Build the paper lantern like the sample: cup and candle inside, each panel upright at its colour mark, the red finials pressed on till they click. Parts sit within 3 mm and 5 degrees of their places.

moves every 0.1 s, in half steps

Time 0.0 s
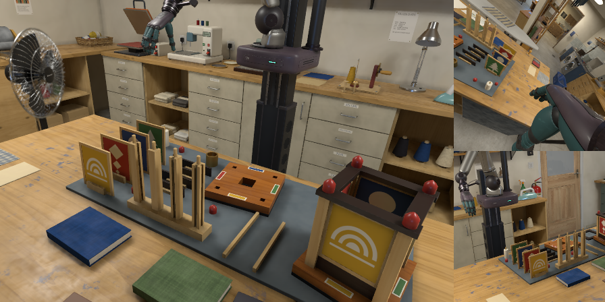C526 R438541557500600500441500419096t515488623i521606624m504606625r487607622l472604602e514428586

R501500502
B504497502
B514491507
B527482514
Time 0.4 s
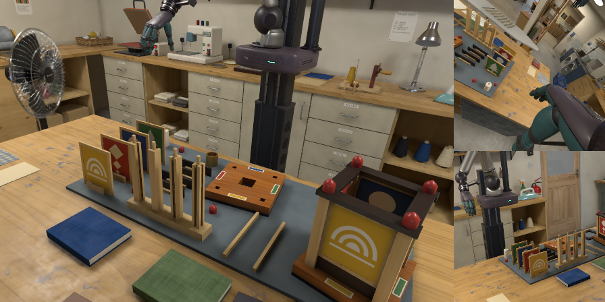C526 R435541555500600500442500419096t515488623i521606624m504606625r487607622l472604602e512428585

R494502497 B539475519
B546471522
B548470523
B544472522
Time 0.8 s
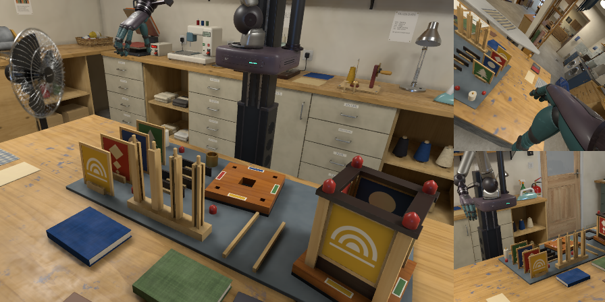C526 R416542538500600500447500415096t515488623i521606624m504606625r487607622l472604602e493428574

B535477518
B522485512
B509494505
hold
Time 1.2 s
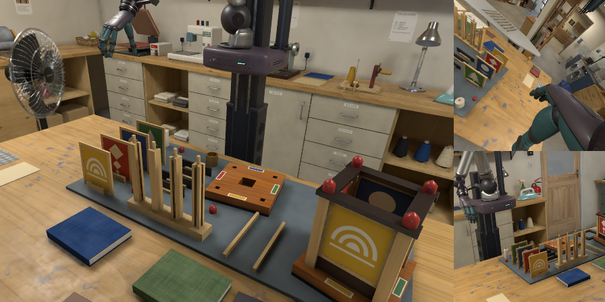C526 R408541531500600500450500414096t515488623i521606624m504606625r487607622l472604602e482428567

hold
hold
hold
hold
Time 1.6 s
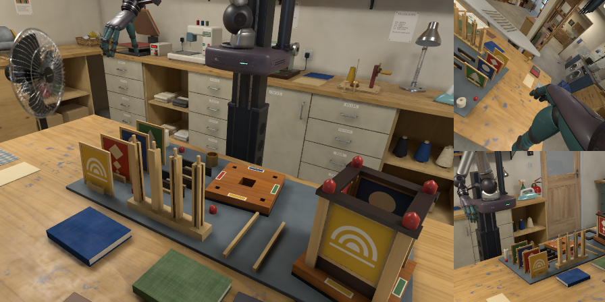C526 R409541531500600500450500414096t515488623i521606624m504606625r487607622l472604602e482428567

hold
hold
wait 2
Ri501500500r500492501l500499501
Ri502500500m501500500r500462496l502480507
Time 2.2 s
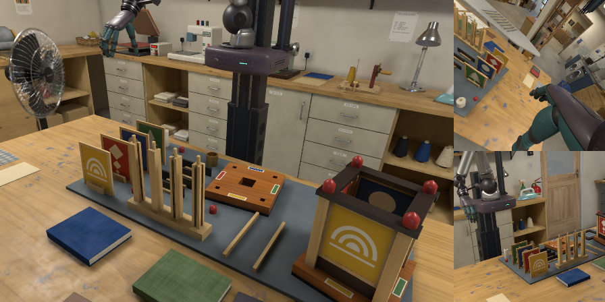C526 R409541531500600500450500414096t515488623i521606624m504606625r487605622l472604602e482428567

Rm502500500r502438471l505448498
Ri502500500m502500500r502448450l507438471
Rr503476452l505461452
Rr501496474l502488464
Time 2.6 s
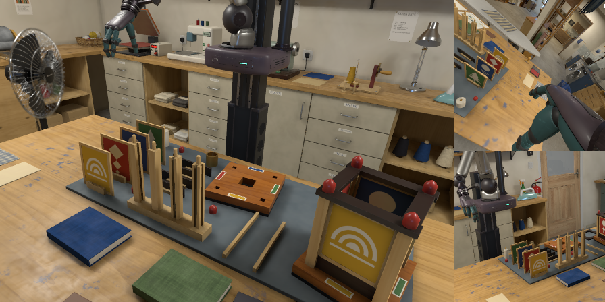C526 R409541531500600500450500414096t515488623i524605624m506606625r490540575l479538577e482428567

Rl500501484
Rr500500498
R506498498t500511501i500485501m500488500r500500499l500500497
R514494492t500512501
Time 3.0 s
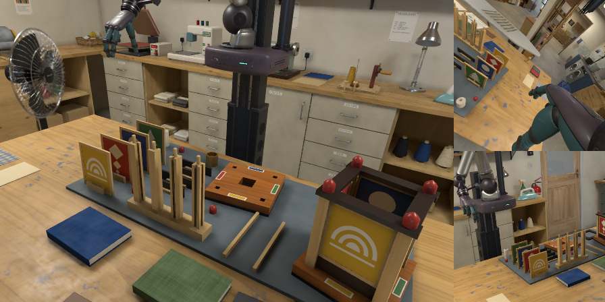C526 R409541531500600500450500414096t515491624i524601625m506603625r490540567l478539561e482428567

R532488478t500514501i500488500m500488500
R554482463t500512500i500490500m500488500
R579476446t500511500i500495500m500489500
R603470430t500505500i500495500m500495500
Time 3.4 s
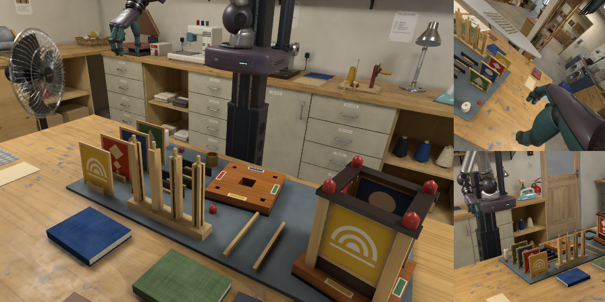C526 R416539526500600500450500414063t515508624i524585626m506586625r490540566l478539560e489427567

R618470419t500501500i500499500
R626474412t501511499i499493499m500495499r500500498l501501499
R630478410t500502500i500499500m500498500r500500499l501500500
R631484409t500512499i500494500m500493499r500500499l500500499
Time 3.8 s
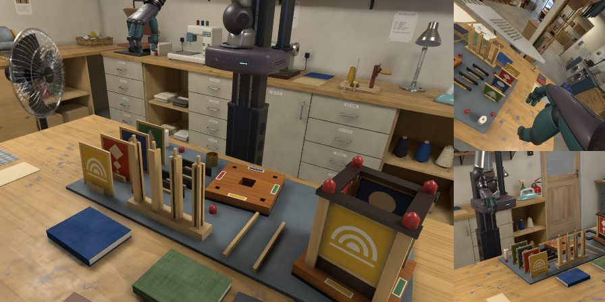C526 R436535511500600500450500414051t516515624i523580625m506582625r490540565l479539559e504424569

R628490411t499496500i500503500m500501500r500500501l500500501
R619494417
R611498422
R597502432t500497500
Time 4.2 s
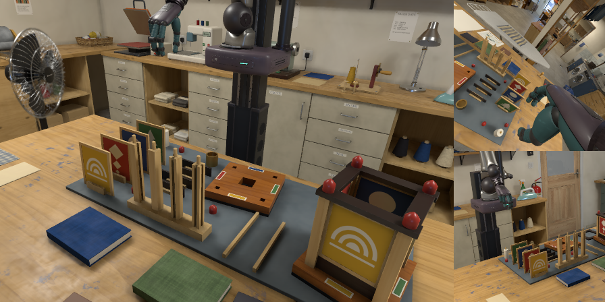C526 R456534497500600501450501413056t515512624i523583625m506582625r490540566l479539560e511424573

R585504439
R579506444
R575508446
R575510446
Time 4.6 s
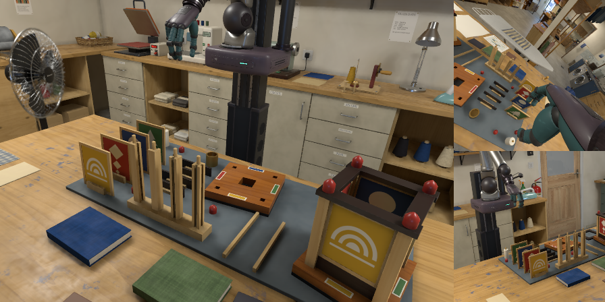C526 R470535487500600501450500413057t515511624i523583625m506583625r490540566l479539560e510424572

R573512446
R573514446
R577518445
R573518446
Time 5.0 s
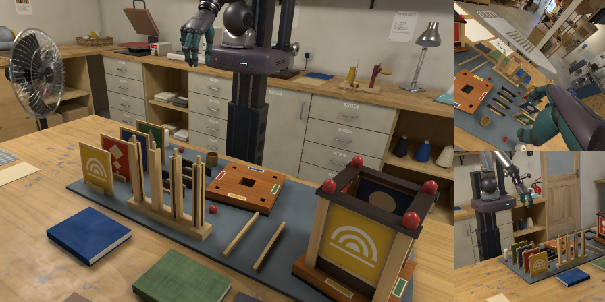C526 R482537478500600501450501413057t515511624i523583625m506583625r490540566l479539560e504424566

R560514456
R542510470
hold
hold
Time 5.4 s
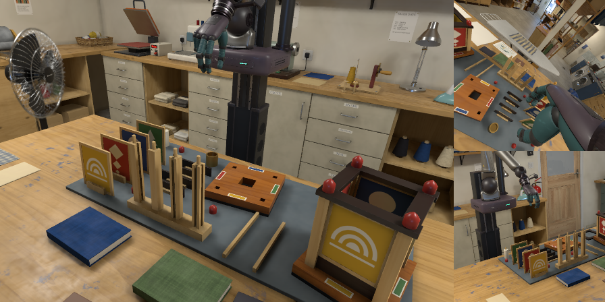C526 R491539472500600500450500413057t515511624i523583625m506583625r490540566l479539560e500425560

hold
hold
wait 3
R498498505
hold
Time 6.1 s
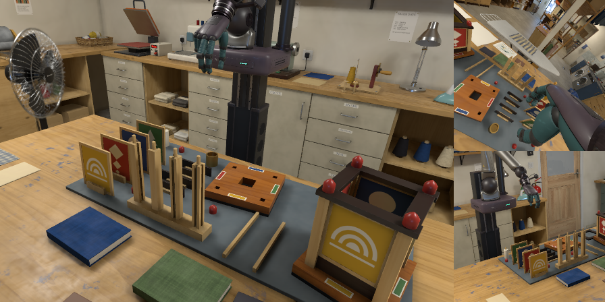C526 R491539472500600500450500414057t515511624i523583625m506583625r490540566l479539560e500425560

hold
R500500504
hold
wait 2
R499502503
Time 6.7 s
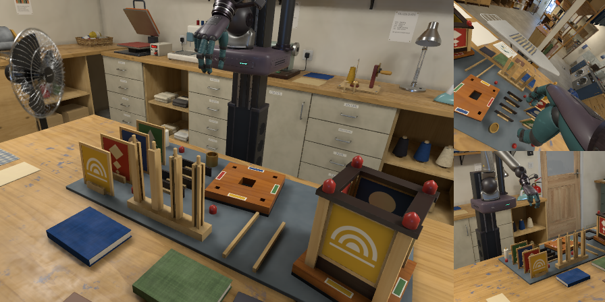C526 R491539472500600500450500414057t515511624i523583625m506583625r490540566l479539560e501425560

R499508503e496510502
R499518503e496522502
R499530503e497534503
R499542503e498544501
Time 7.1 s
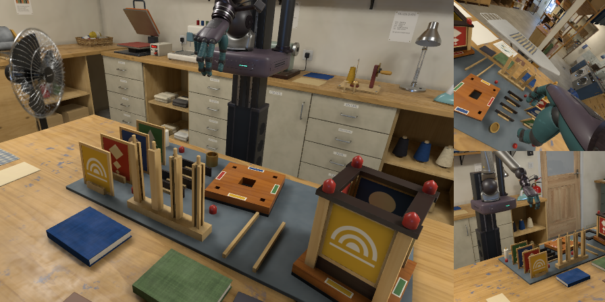C526 R491542472500600500450500414057t515511624i523583625m506583625r490540566l479539560e500428560

R499554503e497552497
R499564503e494556492
R499564503e497556493
R501562502e498556494
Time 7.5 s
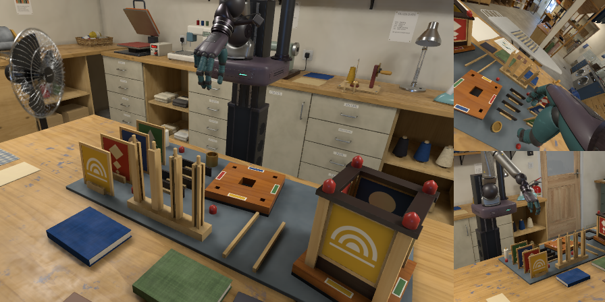C526 R491552472500600500450500414057t515511624i523583625m506583625r490540566l479539560e499437559

R501556502e499556498
R500554504e500556500
R499554503e500554500
R499552503e501554502
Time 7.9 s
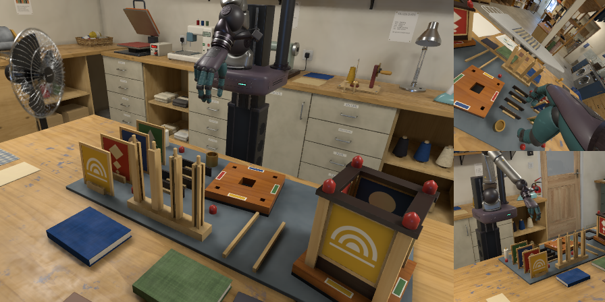C526 R491560472500600500450500414057t515511624i523583625m506583625r490540566l479539560e499446559

R499554503e500554500
R499552503e501554502
R499554503e500554500
R499552503e501554502
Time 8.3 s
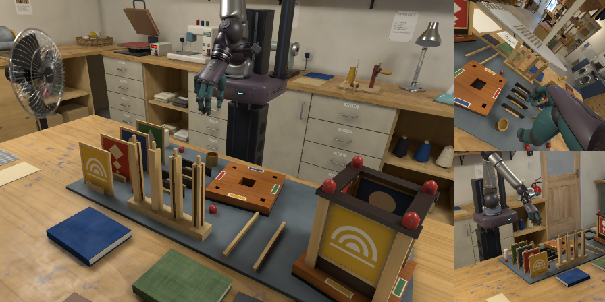C526 R491570472500600500450500414057t515511624i523583625m506583625r490540566l479539560e499455559

R499554503e500554500
R499552503e501554502
R499554503e500554500
R499554503e500554500
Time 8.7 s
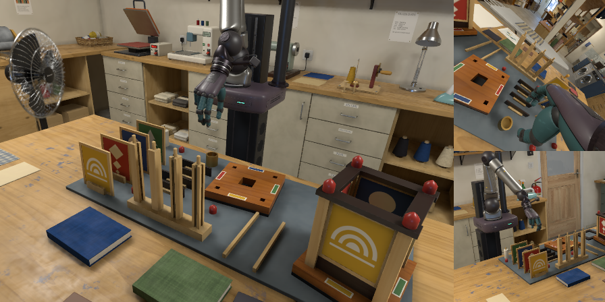C526 R491579472500600500450500414057t515511624i523583625m506583625r490540566l479539560e499464559

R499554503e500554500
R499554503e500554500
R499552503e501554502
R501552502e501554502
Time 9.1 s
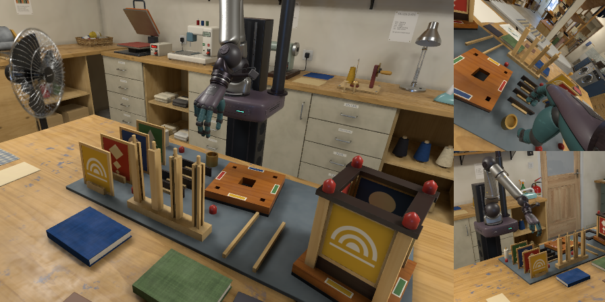C526 R491589472500600500450500414057t515511624i523583625m506583625r490540566l479539560e499473558

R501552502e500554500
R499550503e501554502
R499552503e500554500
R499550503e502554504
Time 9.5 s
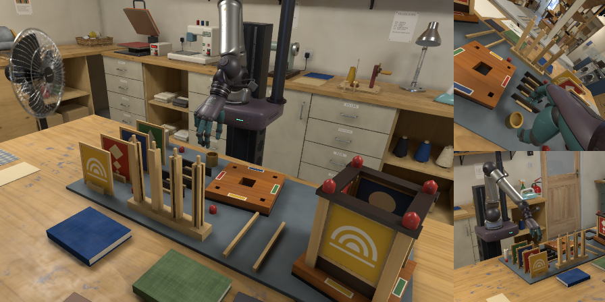C526 R491597472500600500450500414057t515511624i523583625m506583625r490540566l479539560e499482559

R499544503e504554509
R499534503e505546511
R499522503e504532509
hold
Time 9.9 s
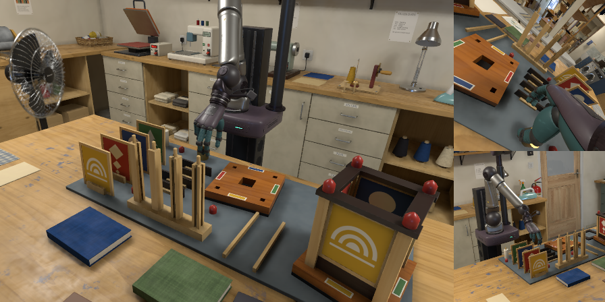C526 R491604472500600500450500414057t515511624i523583625m506583625r490540566l479539560e500490560

hold
hold
R496500506500504500500
R491498515500508500500
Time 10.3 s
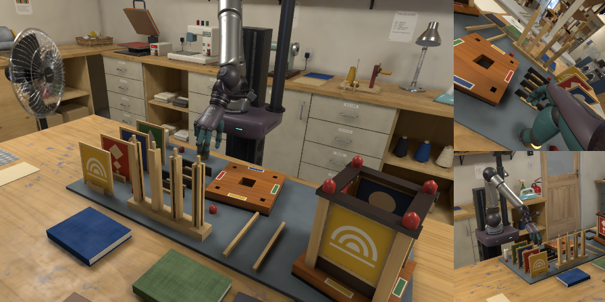C526 R491604472500600500449500414057t515511624i523583625m506583625r490540566l479539560e500490560

R481498527500518500500
R471498540500526500500
R463502547500532500500
R461506548498532501500
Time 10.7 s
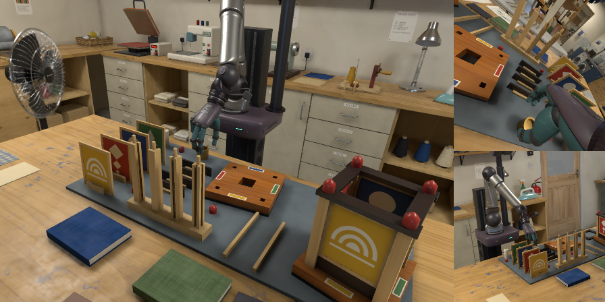C526 R486604478500600500437500422057t515511624i523583625m506583625r490540566l479539560e502490563

R469508541498526501500
R478506531500518500500
R488504518500510500500
hold
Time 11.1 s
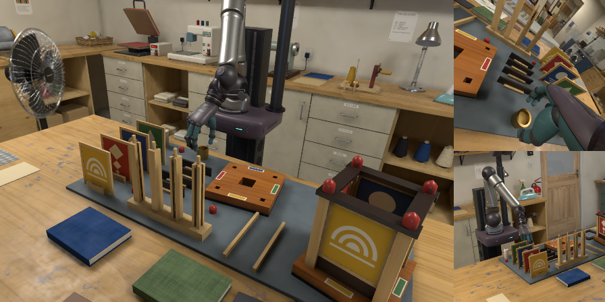C526 R483605483500600500429500429057t515511624i523583625m506583625r490540566l479539560e504489565

hold
hold
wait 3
R501508502
R502516504
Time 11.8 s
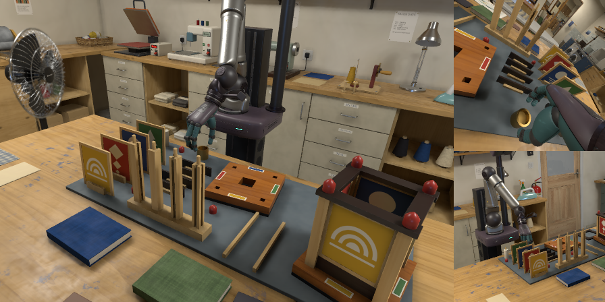C526 R483605483500600500429500429057t515511624i523583625m506583625r490540566l479539560e504489565

R502524504
R500524504502502499500
R500518504
hold
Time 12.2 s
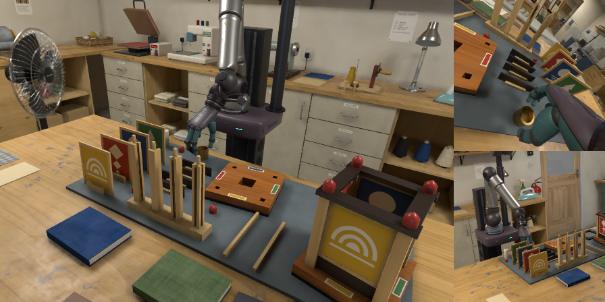C526 R483609483500600500429500430057t515511624i523583625m506583625r490540566l479539560e501490562

hold
hold
R501500502
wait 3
Rt500506500i500495500m500495500
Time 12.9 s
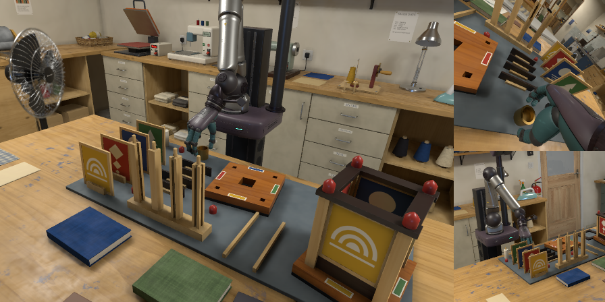C526 R483610483500600501429501430057t515511624i523583625m506583625r490540566l479539560e501490561

hold
Ri500495500
Rt500504500i500495500m500496500
Rt500504500i500495500m500496500
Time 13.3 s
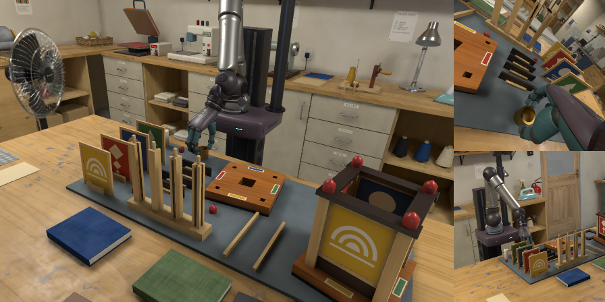C526 R483610483500600501429501430043t515518624i523576625m506576625r490540566l479539560e501490561

Ri500496500m500496500
Rt500504500i500496500m500496500
Ri500496500m500496500
Rt500504500i500496500m500496500
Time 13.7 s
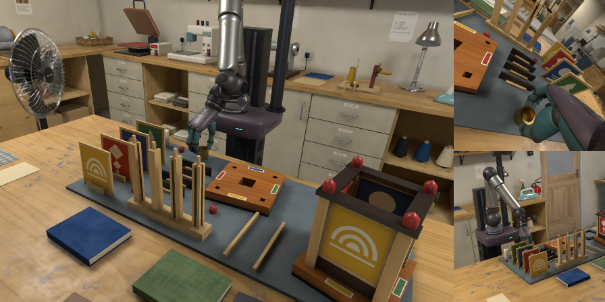C526 R483610483500600501429501430036t515521624i524571625m506571625r490540566l479539560e501490561

Rt500499500i500501500m500496500
Rt500502500i500499500m501500500
Rt501508498i500497499m500498499r500500498l500500498
Rt501512498i500495499m500497499r500500497l501500497
Rt501509498r500500497
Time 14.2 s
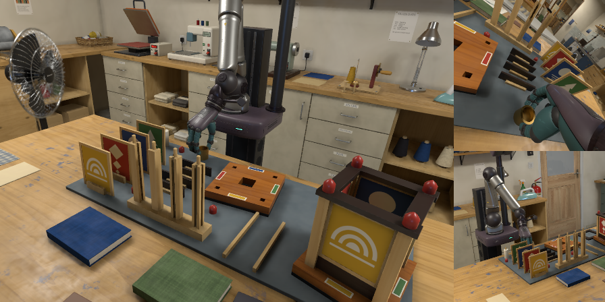C526 R483610483500600501429500430034t515522624i524571625m506571625r490540564l479539558e501490561

Rt501509499m500496499r500500497l501501497
Ri499495499r500500497
Rr500500497l500500498
Rt501510498r500500497l500500498
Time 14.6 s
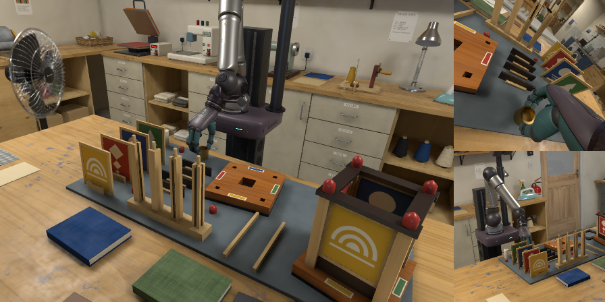C526 R483610483500600501429500430034t515522624i524571625m506571625r490540561l479540555e501490561

Rm500495499l500500498
Ri499494499r500501497l500501498
R499498503l500501498
R501490502t500511498m500495498l500501498
